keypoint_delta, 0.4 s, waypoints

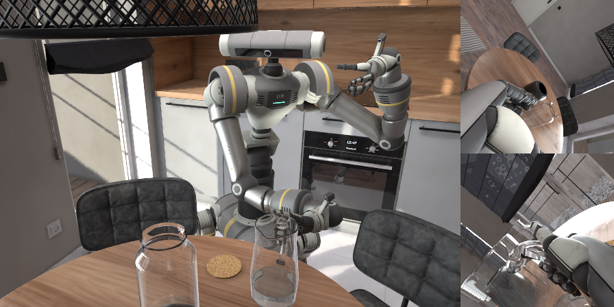R 138 508 741, -31 -5 -95, -95 0 32, 0, tips 54 81 67, 19 44 64, 4 43 62, -10 41 63, -25 48 70. L 330 152 1011, -99 4 -10, -11 -38 92, 81, tips 13 10 103, 18 -89 104, 3 -89 105, -11 -90 102, -24 -88 86. Camera 1416, 0 36 93, 100 1 0

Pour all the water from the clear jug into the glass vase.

R501493501499500500499500500t499500500i500499496m500500497r500499497l500498498 L500500500
